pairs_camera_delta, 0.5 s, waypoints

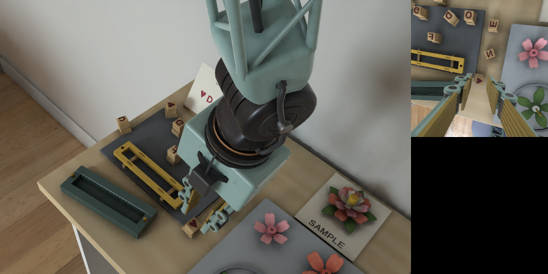R -7 126 746, -20 52 83, 71 66 -24, 34. Camera 727, 7 -65 -76

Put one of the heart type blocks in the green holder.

position x=-6 y=+20 z=+29 rotation rx=+1.4 ry=-0.3 rz=+3.2
